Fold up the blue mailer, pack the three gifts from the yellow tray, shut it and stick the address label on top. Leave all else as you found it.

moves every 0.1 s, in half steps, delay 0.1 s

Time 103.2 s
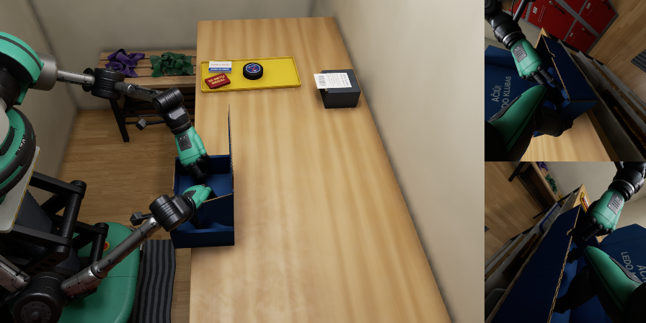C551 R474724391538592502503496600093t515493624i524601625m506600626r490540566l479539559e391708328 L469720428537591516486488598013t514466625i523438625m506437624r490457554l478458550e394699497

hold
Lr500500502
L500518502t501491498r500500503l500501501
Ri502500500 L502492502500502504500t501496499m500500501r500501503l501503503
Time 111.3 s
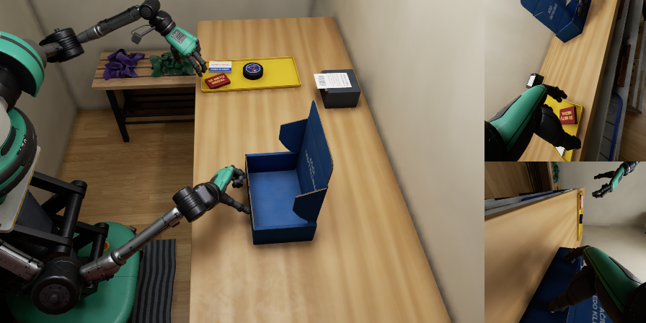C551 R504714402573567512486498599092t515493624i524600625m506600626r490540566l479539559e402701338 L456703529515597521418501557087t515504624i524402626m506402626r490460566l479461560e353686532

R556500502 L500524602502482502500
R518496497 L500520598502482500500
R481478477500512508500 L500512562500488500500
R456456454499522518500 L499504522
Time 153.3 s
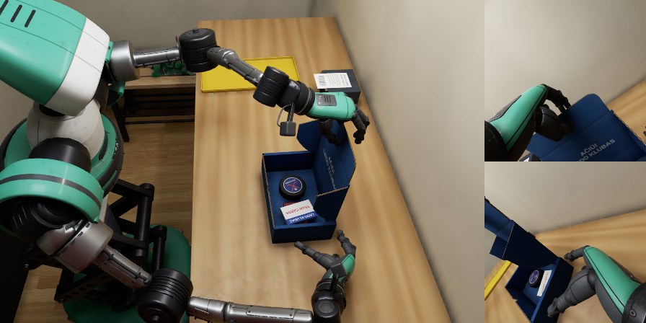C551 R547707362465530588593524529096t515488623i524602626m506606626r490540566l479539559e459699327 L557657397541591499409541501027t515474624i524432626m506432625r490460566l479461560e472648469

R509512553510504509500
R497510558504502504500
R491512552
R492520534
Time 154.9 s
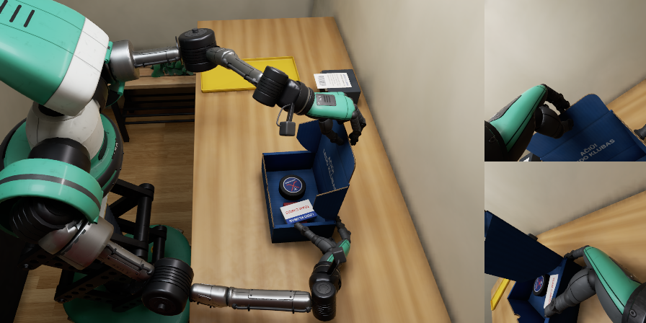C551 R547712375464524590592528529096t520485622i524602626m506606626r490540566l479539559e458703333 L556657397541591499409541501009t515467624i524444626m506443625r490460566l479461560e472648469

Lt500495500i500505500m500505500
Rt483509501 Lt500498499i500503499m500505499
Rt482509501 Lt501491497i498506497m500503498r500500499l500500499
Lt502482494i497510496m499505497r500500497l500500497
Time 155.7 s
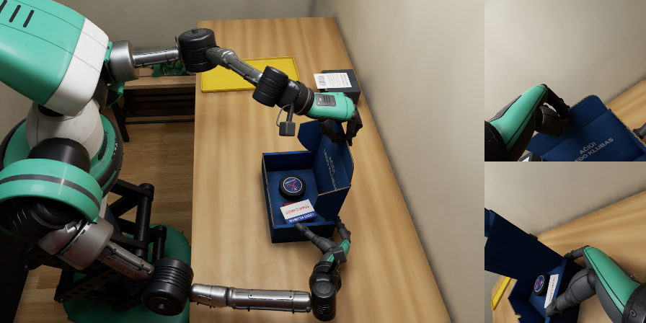C551 R547712375464524590592528529096t518486623i524602626m506606626r490540566l479539559e458703333 L556657397542591500409542501000t514466624i524450626m505452622r490460562l479460556e472648469

Rt481510500 L464506500500500466500i498508496r500500497l500500498
Rt480511500 L468512500498502464500i498508496r500500497l500500498e494520544
Rt480511500 L478518501500502464500
Rt479511500 L484522501500500464500i497508496r500499497l500499498
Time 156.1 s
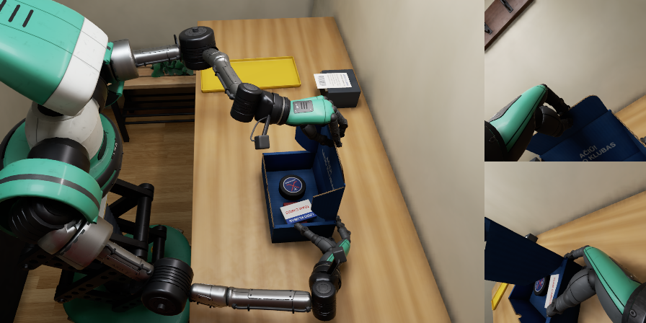C551 R547712375464524590592528529096t517487623i524602626m506606626r490540566l479539559e459703333 L549658397563577499423563501000t514466625i524450626m505452622r490460559l479460554e471652477

L492528502500500462500
L502532502500502462500
L514536503500502464500t504477491i497508496r500499499l500499498e498530508
L524540503500500466500e500528500
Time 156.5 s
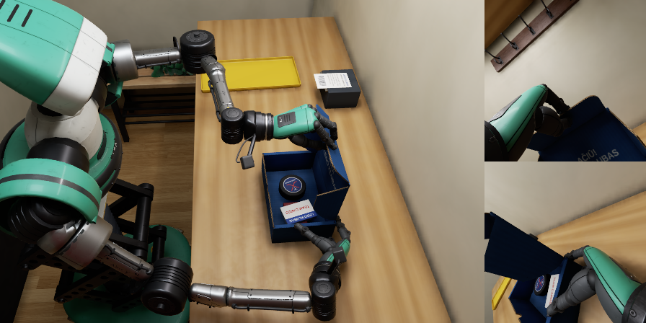C551 R547712375464524590592528529096t516487623i524602626m506606626r490540566l479539559e459703333 L548661397582558498442582500000t514463624i523450626m505450623r490459557l478459552e470659480

Rt481511500 L532550504502500468500e500534494
L538562504501500472500t504480492i498509495m500505497r499499499e499540490
Rt482511500 L542568504499502478500e499538484
Rt482511500i500504499 L542570504499502482500e499538480
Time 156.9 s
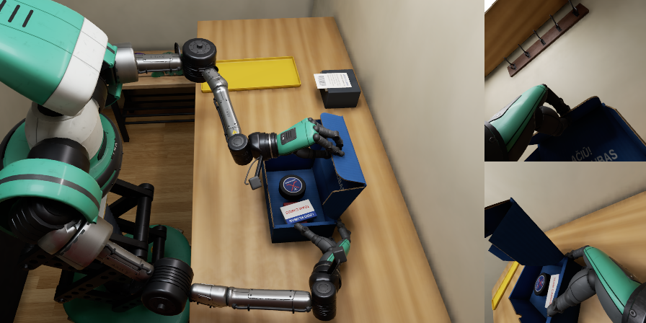C551 R547711375464524590592528529096t516487623i524603625m506606626r490540566l479539559e459703333 L555670397592539498461592500000t514462624i523449626m506449622r490458556l478458551e470665478

Ri500504499 L542570504501500486500e499536476
Rt481511500i500504499 L540570504501500490500e499534472
Ri500501500 L532560502500500496500t503482493m499508498r500499500
L516540501
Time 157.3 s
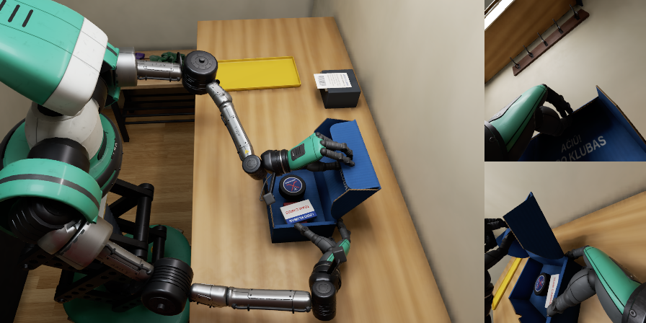C551 R547712375464524590592528529096t517487623i524607624m506606626r490540566l479539559e459703333 L563680398596529498471596500001t515461624i524446626m506445624r490458556l478458551e470672472

Rt480512499 L498512500502500508500
L480482499501500516500t502484494i497515495m499511496
Rt479513500i500501500 L472462499501500522500m500512495
Rt478513500 L472456499501500526500m500513493e501464528
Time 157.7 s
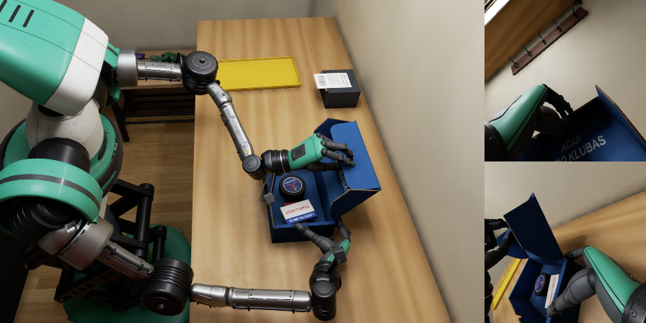C551 R547712375464524590592528529096t516487623i524605625m506606626r490540566l479539559e459703333 L559676398594535499465594500000t515461624i525446626m506446624r490457556l478458551e470669475

Rt479513500 L474456499500500530500e501460522
L476458497500500532500e501462518
L476460497500500532500t501482493i496511495m497510495e501464512
L476460497502500532500
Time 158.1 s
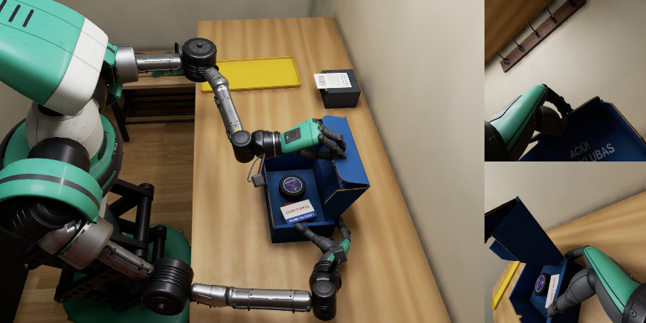C551 R547711375464523590591528529096t516487623i524606624m506606626r490540566l479539559e459703333 L553668397584555499445584500000t516462624i524448626m508448623r490457556l478458551e471662479

L482466497501502526500t501491497i498505498m499505498
Lt501500500i501500500m502500500
Rt479513499 L500498500500500504500t501501500i501499500m502498500
Lt500502500i501499500m501498500
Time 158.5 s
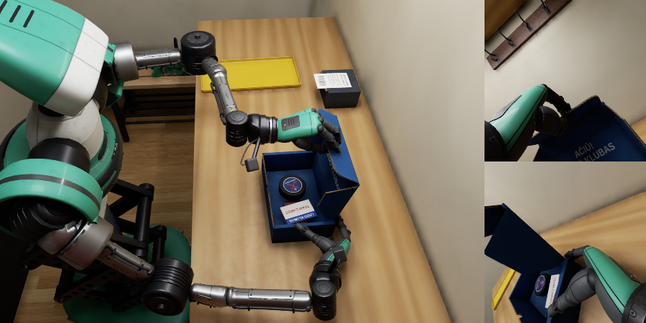C551 R547711375464524590591528529096t515487623i524606624m506606626r490540566l479539559e459703333 L550664397577564499436577501001t516463624i525447626m508448624r490457556l478458551e471658480

Lt500502500i500498500m501497500
Lt500503500i500497500m501497500
Rt479514499 Lt500505500i499491499m500494500r500501502l500501503
Rt478514499 Lt500504500i499493499m499494501r500502506
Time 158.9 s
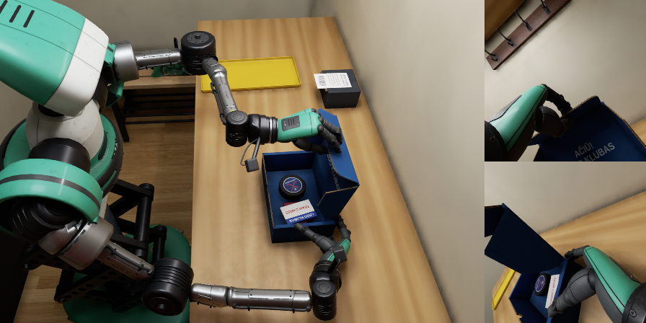C551 R547711375464524590591528529096t515487623i524606624m506606626r490540566l479539559e459703333 L550664397577564499436577501008t516466624i524443626m509444624r490457557l478458551e471658479

Rt480514500 Lt499501500m498495501r500501505l501502506
Rt481514500 Li500499500r500501503l500501504
Rt482514501 L494494500500500504500t499505500i500495500m498493501r500500502l500500503
Rt482514501 L476478499501500510500t500511500i500489500m499488500r500500502l500500502
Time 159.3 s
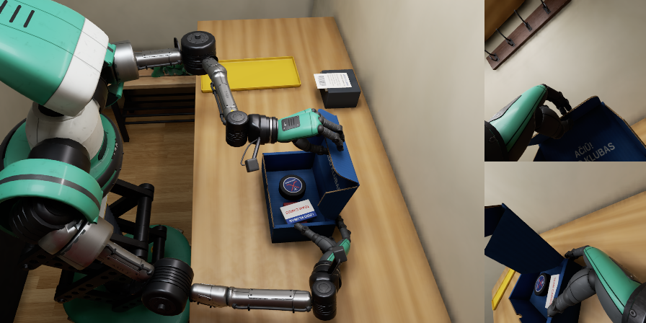C551 R547711375464524590591528529096t516487623i524606624m506606626r490540566l479539559e459703333 L549663397576565499435576501015t515468624i524438625m507438625r490459562l478460557e471658479

Rt483514501 L474462499501502516500t500506500i500495500m499494500r500500502
L486454497501504524500t500508500i500493500m500493500r500500502
L508452498500504532500t500510500i500491500m500491500r500500502l501500501e501458486
L526448497502506536500t500514500i500486500m500486500e501452476
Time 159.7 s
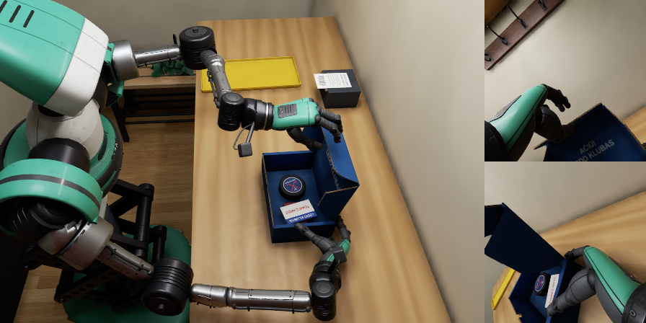C551 R547712375464524590591528529096t517488623i524606624m506606626r490540566l479539559e459703333 L546655396564577498423564503036t515479624i524428625m506427625r490459564l478460558e471651478

Rt482513500 L542458498502506538500e502460466
Rt482513500 L560478501502504538500r500501501l500501501e505468448
Rt481513500 L576506504502502534500e505482438
L586538506502500532500e504494428
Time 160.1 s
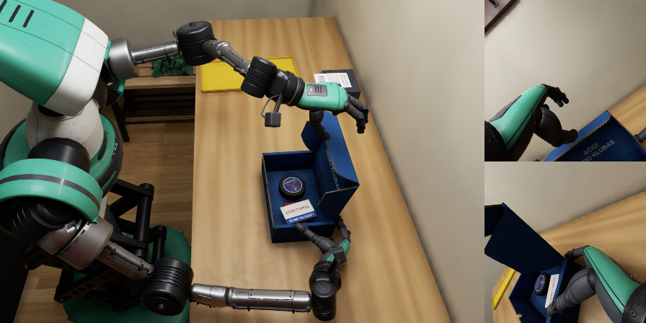C551 R547711375464524590591528529096t516488623i524606624m506606626r490540566l479539559e459703333 L556650396541591498409541507058t515489624i524417625m506416625r490460566l478461559e472644468

L572546506501500522500e503500438
L538528504499498510500
Rt482514501
Rt483514501
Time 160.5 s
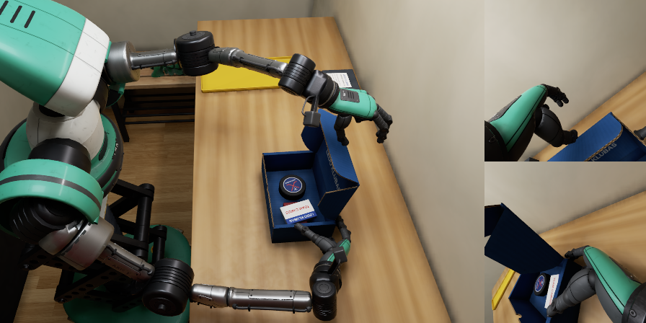C551 R547712375464524590591528529096t516487623i524606624m506606626r490540566l479539559e459703333 L565656397530595498405530506058t515490624i524417625m506416625r490460566l478461559e472644459

Rt484514501 L502502502500500498500
hold
Rt484513501
R500508504 L488512499500500504500
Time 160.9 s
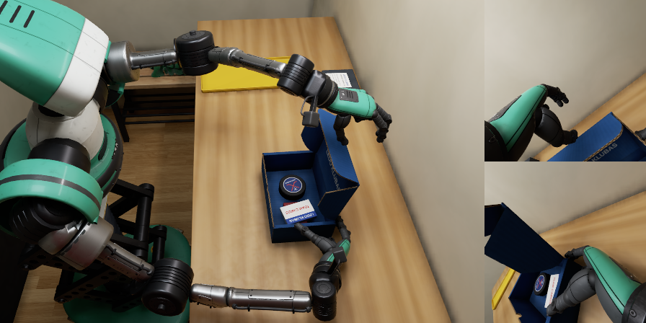C551 R547712375464524590591528529096t517487623i524606624m506606626r490540566l479539559e459703333 L564656397531595498405531506058t515490624i524417625m506416625r490460566l478461559e472644460

R498498506500502496500t484513501 L462530498501502512500
R498488508t485513501 L442540499501502518500
R497480510t488512501 L434540499501500520500
R500480498t492510501 L438542497503500524500
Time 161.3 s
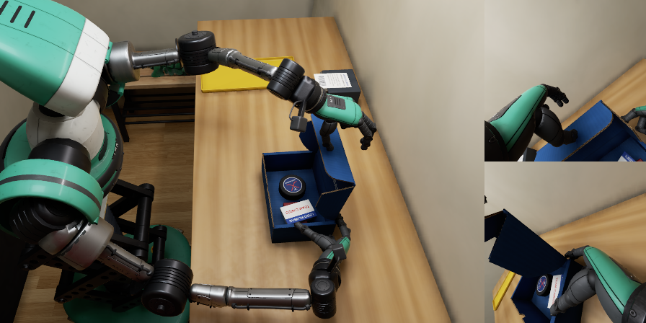C551 R546708376465524590592528529096t507492623i524606624m506606626r490540566l479539559e458704333 L553663397521598498403521507057t515489624i524417625m506416625r490460566l478461559e472648466

R505486476t496508501 L452546495503500528500
R508492466500502498500t499503501 L460554496502500530500m500501500
R505496480t506495500 L458560494502500530500e500514498
Rt511490499 L452560495503500522500t500500501i500501500
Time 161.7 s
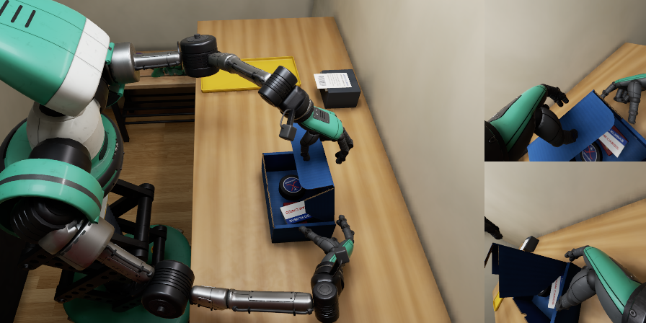C551 R547707372466524591592527528094t504497624i524606624m506606626r490540566l479539559e459702331 L542674396500600500400500507058t515490624i524417625m506417625r490460566l478461559e473651466

Rt510491499 L452556497502500508500m500501500
L456558500498500492500t501497500
Rt503497499 L462554500497500478500t501491499i500504500m500503500r500500499l501499499
L466552500498500468500r500500497l501499498
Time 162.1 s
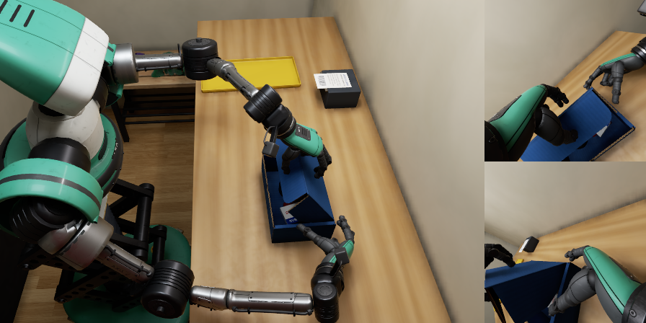C551 R547706372466524591592527528096t514488623i524606624m506606626r490540566l479539559e459702331 L533685395504600500400504507055t515488624i524418625m506418625r490460566l478461559e472658473

L470550498498500464500t500492500m500503500l501500497
L474552499498500464500t499502500i500499500m500500501r500500502l500500501
L478552499498500466500m500499500r500500503e490530530
L486542499497502474500t500503500m500499500l500500502e493518520
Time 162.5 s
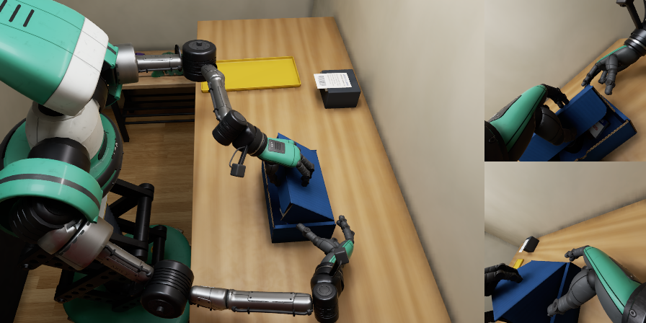C551 R547706372466524591592527528096t515488623i524606624m506606626r490540566l479539559e459702331 L527695395529596498405529507053t515487624i524420625m506420625r490460565l479461559e470665480

L496522500499502486500r500500502e495510510
Lr500500501
hold
Lt500497500
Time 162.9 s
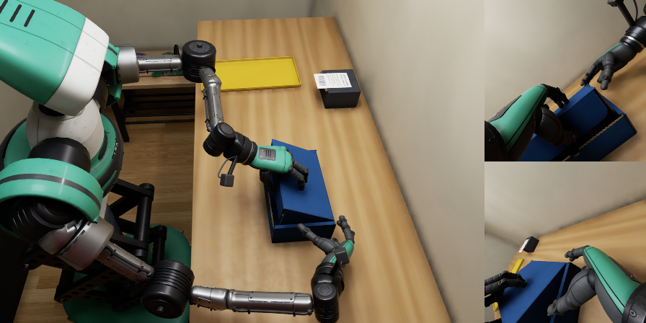C551 R547706372466524591592527528096t515488623i524606624m506606626r490540566l479539559e459702331 L527698395535594498407535507056t515490624i524419625m506419625r490460567l479461559e469667482

Lt500491500i500503500m500503500r500500498l500500499
Lt500489500i500505500m500504500r500500497l500500497
R502502500 Lt500492500i500504500
Lt500493500i499505500r500500497
L500502500r500500497l501499498
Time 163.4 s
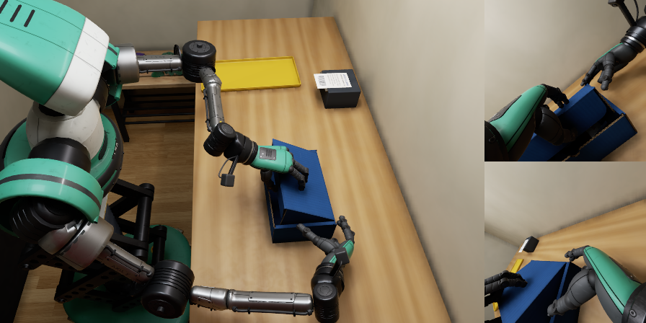C551 R547707372466524591592527528096t515488623i524606624m506606626r490540566l479539559e459702331 L527698395535594497407535507051t515486624i524420625m506421625r490460564l478461557e469667482

Ll501499498
Lt500496500i500503500r500499497
Lt500498500i500502500m500502500l500500499
Lm500501500r500499499
Lt500499500i500501500r500499501l500500501
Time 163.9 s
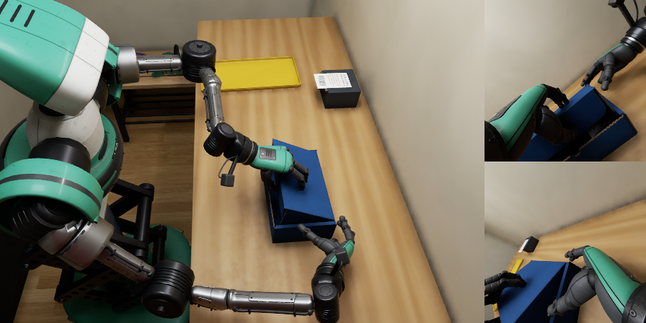C551 R547707372466524591592527528096t515488623i524606624m506606626r490540566l479539559e459702331 L527698395535593497407535507051t515487625i524420626m506421625r490459560l479460554e469667482

Lr500500502
Lr500500502l500500502
Lr500500502l500501502
Lt500498500r500500502
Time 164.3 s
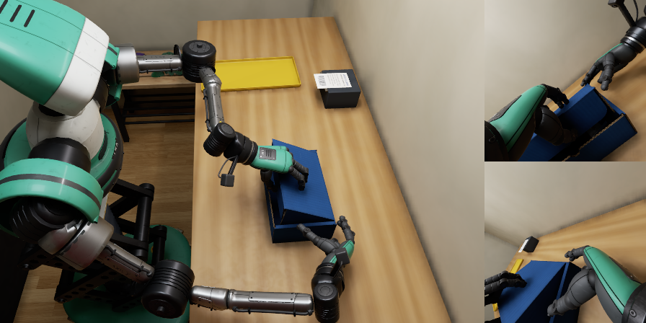C551 R547707372466524591592527528096t515488623i524606624m506606626r490540566l479539559e459702331 L527698395535594497407535507053t515488625i524420626m506421626r490459563l478461557e469667482

Lm500500499
Li500501500l501500501
Lt500498500r500500501
Lt500497499i500502499m500501500
Lt500494499i500504499m500502500r500500499l500500499
Lt500492499m500503500r500500497l500500498
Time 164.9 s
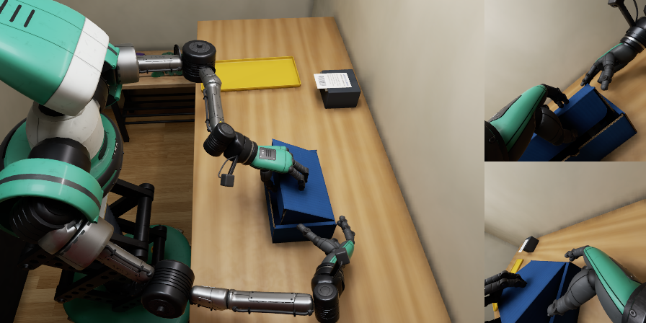C551 R547707372466524591592527528096t515488623i524606624m506606626r490540566l479539559e459702331 L527698395535594497407535507053t515488624i524420625m506421625r490459564l479461558e469667482

hold
Lt500494500i500503500m500502500r500500497l500500498
Lt500496500i500502500m500501500r499499498l500499498
Lt500498500r499499499l500499499
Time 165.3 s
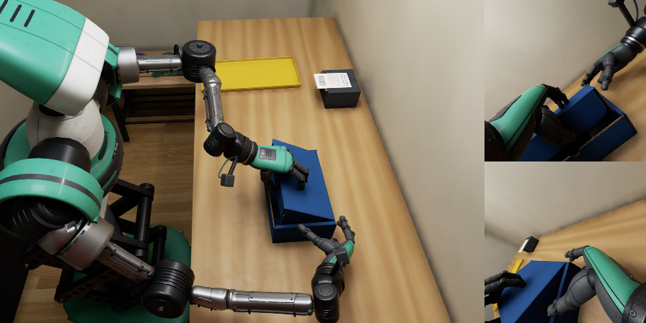C551 R547707372466524591592527528096t515488623i524606624m506606626r490540566l479539559e459702331 L527698395535594498407535507052t515487624i524420625m506421625r490459560l479460555e469667482

Li500501500r500500501l500500501
Lt500498500
Lt500498500r500501502l501501502
Lm500500501r500500502
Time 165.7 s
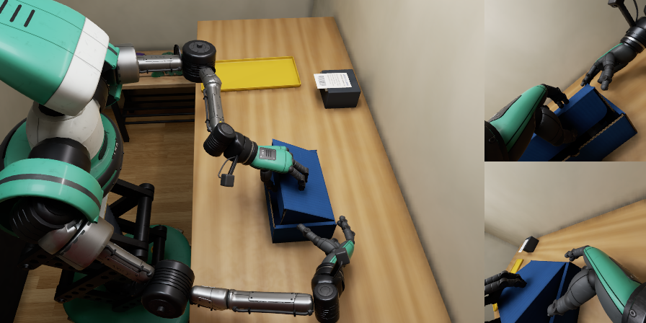C551 R547707372466524591592527528096t515488623i524606624m506606626r490540566l479539559e459702331 L527698395535594498407535507053t515488624i524420625m506421625r490459562l478460556e469667482

Lt500498500r500500502l501500502
Ll500500501
Lm500501500r500500501l500500501
Lt500498500
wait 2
Lt500496500
L498506500500500494500t500495500i499502500m500502499r500500499l500500499
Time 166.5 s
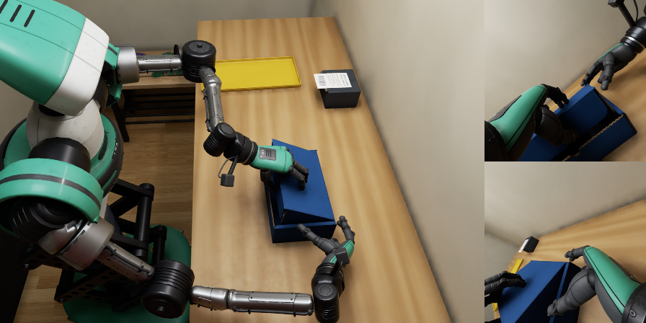C551 R547707372466524591592527528096t515488623i524606624m506606626r490540566l479539559e459702331 L527698395535594498407535507054t515489624i524420625m506420626r490459564l479461558e469667482

L492520502499498480500
L482524501497498478500t500497500i500502500m500501500
L472510499498500500500t500501500i501500500m500500501r500500501l500500501
L464498496501500514500t500502500i501499500m500500501r500500501
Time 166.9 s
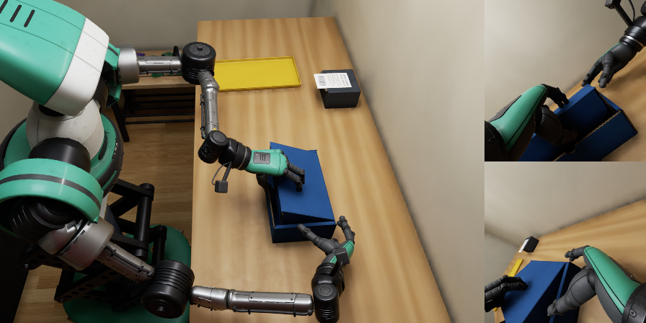C551 R547707372466524591592527528096t515488623i524606624m506606626r490540566l479539559e459702331 L525701395545589497411545506054t515488624i524419625m506419626r490459563l478461557e468670483

L460506496502502506500t500502500m500501500
L464524496500500492500t500501500e498510502
L476538501499500480500
L486546501497500474500t500499500
